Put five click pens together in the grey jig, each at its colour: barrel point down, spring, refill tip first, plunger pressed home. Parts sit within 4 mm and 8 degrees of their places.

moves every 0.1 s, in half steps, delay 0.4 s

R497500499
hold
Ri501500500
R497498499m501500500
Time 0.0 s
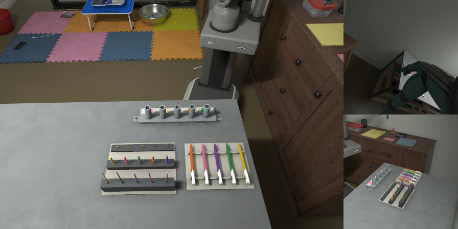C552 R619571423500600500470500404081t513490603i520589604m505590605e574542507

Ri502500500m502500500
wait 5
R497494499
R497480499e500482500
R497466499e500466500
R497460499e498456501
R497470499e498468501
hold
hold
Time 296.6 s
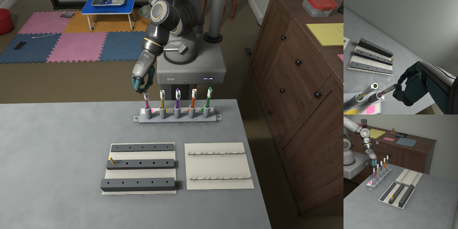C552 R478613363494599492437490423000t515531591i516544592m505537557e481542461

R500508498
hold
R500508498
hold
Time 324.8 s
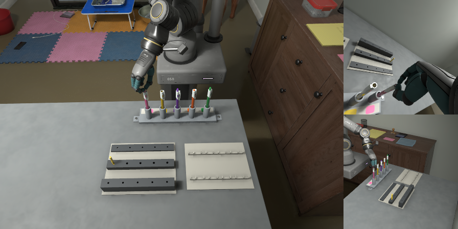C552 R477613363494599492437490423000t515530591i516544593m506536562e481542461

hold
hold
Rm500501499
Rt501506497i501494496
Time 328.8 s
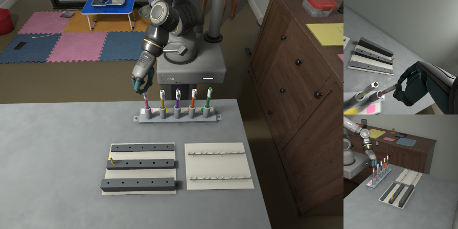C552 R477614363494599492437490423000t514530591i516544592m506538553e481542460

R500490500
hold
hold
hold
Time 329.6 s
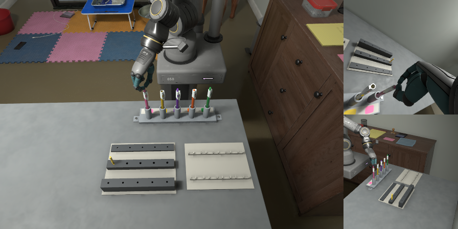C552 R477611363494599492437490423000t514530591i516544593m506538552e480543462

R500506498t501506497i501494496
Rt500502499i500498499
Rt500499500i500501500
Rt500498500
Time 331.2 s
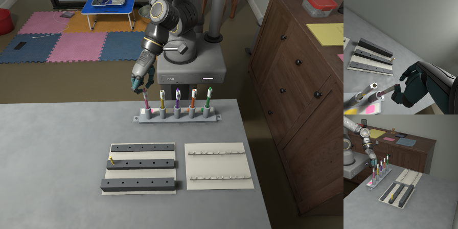C552 R477613363494599492437490423007t515526591i515553592m505537560e481542461

R500500500
R500496500
R500494498
hold
hold
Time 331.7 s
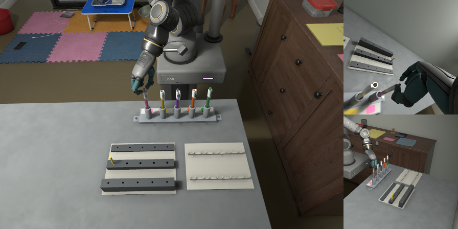C552 R477614363494599492437490423007t515526591i515553592m505537562e481542461

hold
R498504500
R498506500
hold
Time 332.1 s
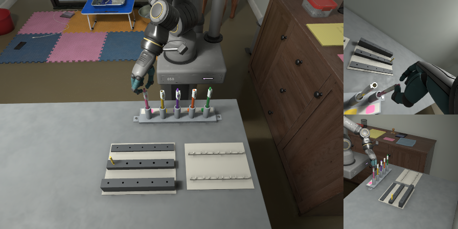C552 R477613363494599492437490423007t515526591i515553592m505537562e481542461

R500500498
R500496498
R500494498
hold
hold
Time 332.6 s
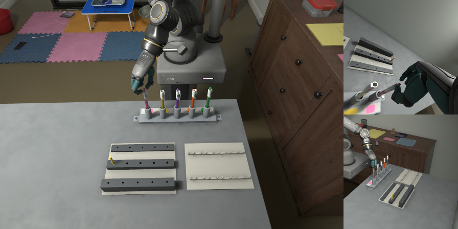C552 R477614363494599492437490423007t515526591i515553592m505537562e481542461

hold
Rt500502500i500497500
Rt500504500i501495500
Rt500504500
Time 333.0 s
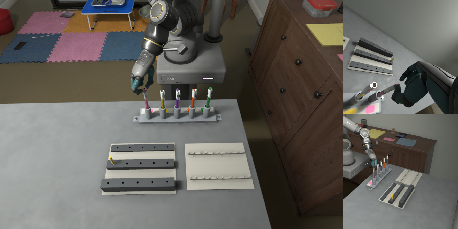C552 R477613363494599492437490423007t515526591i515553592m505537562e481542461

Rt500504500i501495500
Ri500495500
Rt500502500i500495500
Rt500503500i500495500
Rt500504499
Rt500501499i500498499
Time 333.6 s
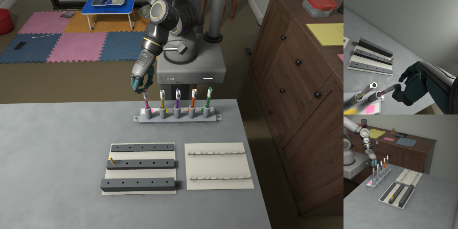C552 R477613363494599492437490423001t515529591i516549592m505537562e481542461

Rt501503497i501497497m500500498
Rm500500497
Rt501504498i501495497
Rm500500497
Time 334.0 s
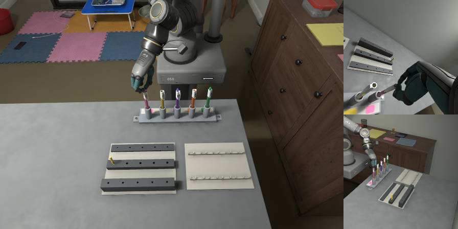C552 R477613363494599492437490423000t515531591i516545593m505537562e481542461

hold
hold
Ri501496498m500500498
Rt501508496i502493496
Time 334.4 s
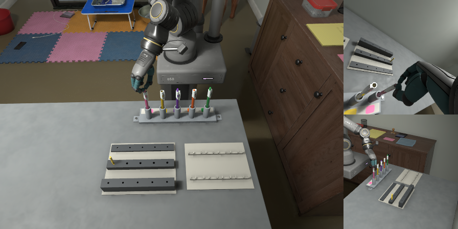C552 R477613363494599492437490423000t515531590i516545592m505537560e481542461

R500504500t501513493i502488492e494504499
R500506500t502516490i502485489m500500498
R500508498m500500498
R498508498m500500498
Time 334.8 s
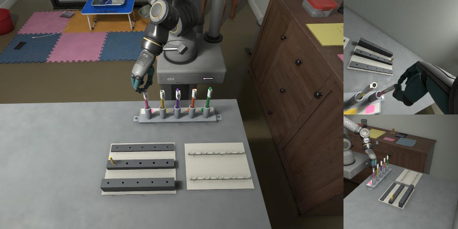C552 R477613363494599492437490423000t515530591i516544592m505537557e481542461

R498508498m500501498
R498508498
R500506498
R500506498
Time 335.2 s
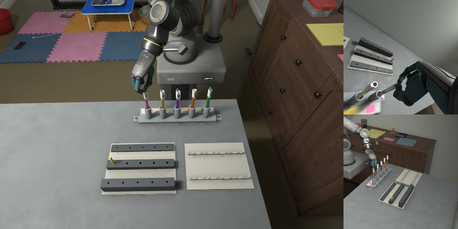C552 R477614363494599492437490423000t514531591i517544592m505537555e480543461

hold
R500506500
hold
R500508498
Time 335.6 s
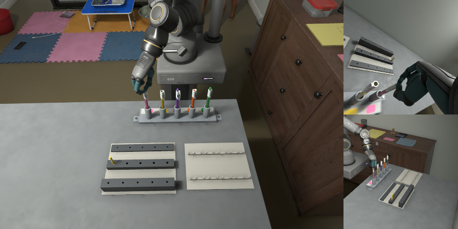C552 R477615363494599492437490423000t514531591i516544593m505538553e481542460

hold
R500510498
hold
hold
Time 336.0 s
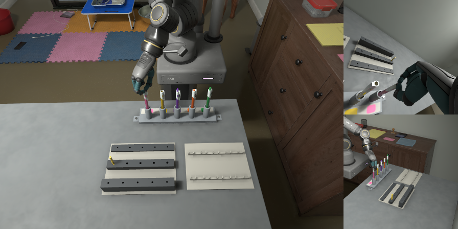C552 R477615363494599492437490423000t514531590i516544593m505538553e481542460

hold
R498504500
R498500500t504516491m500500499
R500498498
R500498498
hold
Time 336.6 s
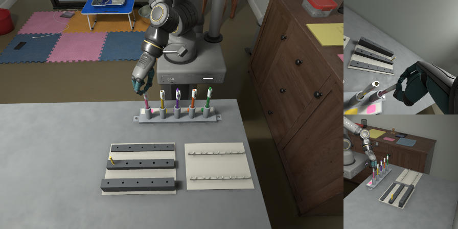C552 R477615363494599492437490423000t514531590i516544592m505538553e481542460

hold
hold
hold
R500498498
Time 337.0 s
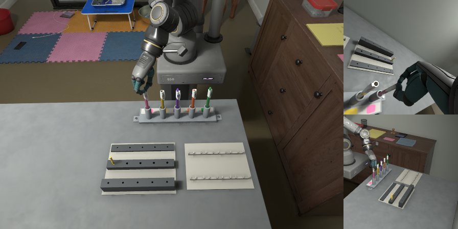C552 R477615363494599492437490423000t514531590i516544592m505538552e481542460

R500494498
R500494498
R498494498
R498492498
R500492500
R500490500
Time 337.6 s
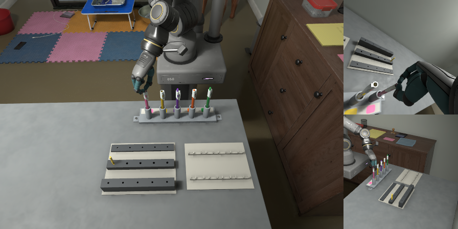C552 R477614363494599492437490423000t514531590i516544593m505538552e481542461

R500490498
hold
Rt505516491i503485488
hold
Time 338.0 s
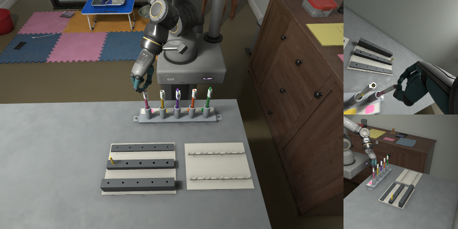C552 R477613363494599492437490423000t514531591i516544593m505538552e480543461

hold
hold
hold
R500498500
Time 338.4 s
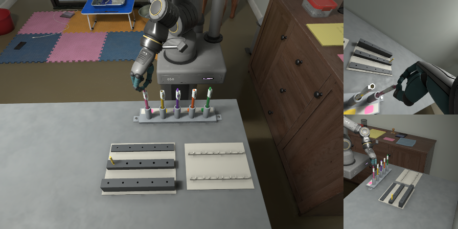C552 R477612363494599492437490423000t514531591i516544593m505538552e480543462

R500496500
R500500498
R500506498
R500510498
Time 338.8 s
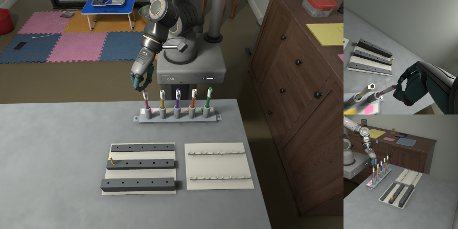C552 R477612363494599492437490423000t514531591i516544593m505538552e480543462

R500510498
R500508498
Rt504512493i502488491
Rt502504498i501495497
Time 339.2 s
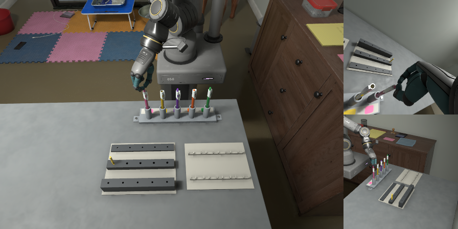C552 R477612363494599492437490423000t514531591i516544593m505538552e480543462

Rt500499500i500501500
Rt499498500
Rt499497500i499503500
Rt499496500i499506500m500500502
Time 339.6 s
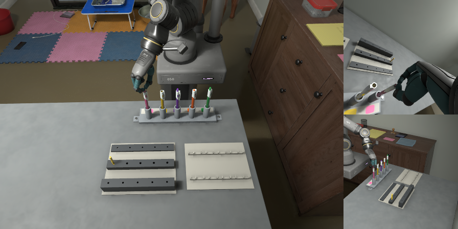C552 R477613363494599492437490423000t515531591i516544593m505538552e481542461

Rt500495500i499508499m500499505
Rt500497500
Rt501499500m500500505
Rm500500505
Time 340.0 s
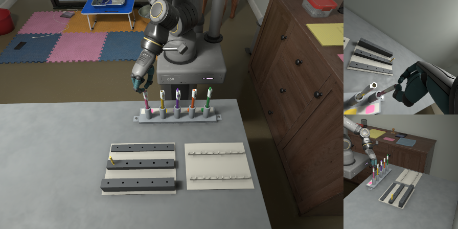C552 R477613363494599492437490423000t514529591i516546593m505538552e481542461

Rm500500505
hold
hold
R500504498
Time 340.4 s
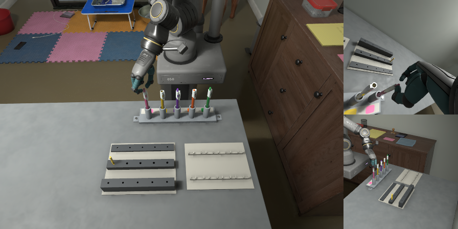C552 R477613363494599492437490423007t514526591i515553592m505537558e481542461

R500508498
hold
R498500500
R498496500
R498494498
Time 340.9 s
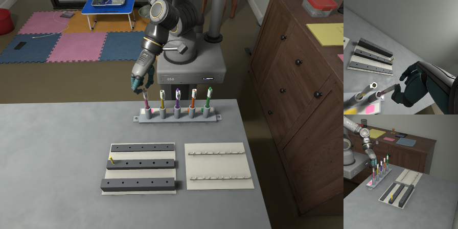C552 R477613363494599492437490423007t515526591i515553592m505537562e481542461

R500496498
hold
hold
hold
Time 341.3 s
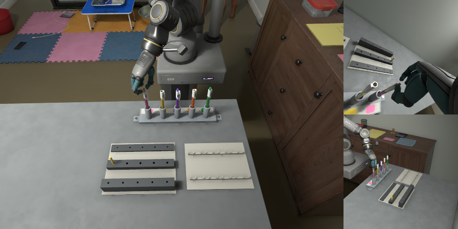C552 R477614363494599492437490423007t515526591i515553592m505537562e481542461

Rt500504500i500495500
hold
Rt500504500i501495500
Rt500503500i501495500
Ri501495500
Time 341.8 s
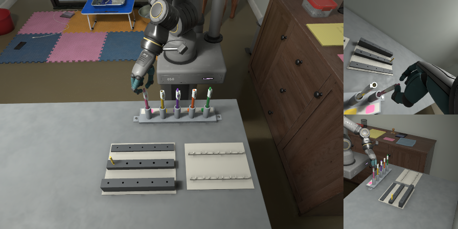C552 R477613363494599492437490423007t515526591i515553592m505537562e481542461

Rt500503500i500495500
Rt500503500i500496500
Rt500499499i500499499
Rt501502498i501497498m500500499
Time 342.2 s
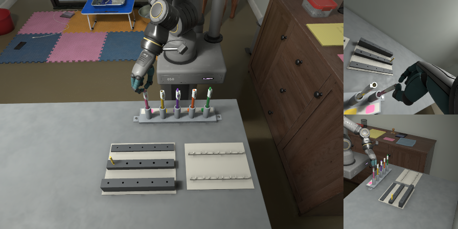C552 R477613363494599492437490423000t515530591i516547592m505537562e481542461

Ri501497497m500500497
Rt500504498i500497498
Rm500500497
Rm500500497
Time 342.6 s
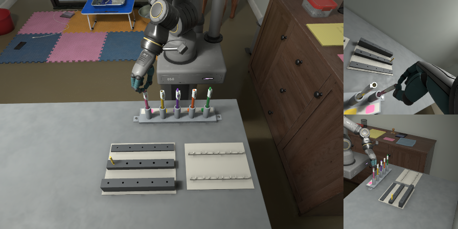C552 R477613363494599492437490423000t515531591i516545592m505537562e481542461

hold
Rm500500497
hold
hold
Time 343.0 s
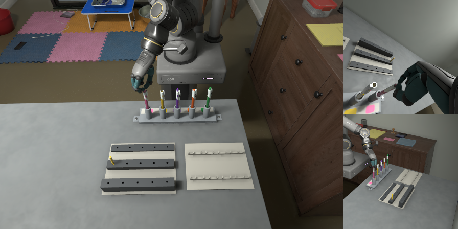C552 R477613363494599492437490423000t515531590i516545592m505537559e481542461

R500502498t501507497i501493497
R500506498t502512494i503489493
R500508498t502515491i503486490m500500499
R498508498m500501498
R498508498t502516490i503485489e495502497
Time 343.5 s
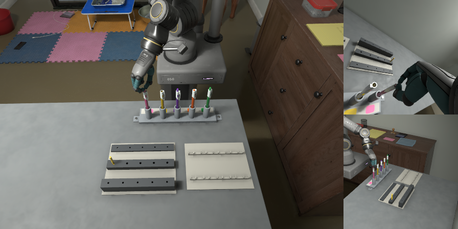C552 R477613363494599492437490423000t514531590i516545592m505537556e481542461

R500508498
R500506498m500500499
R500506498
hold
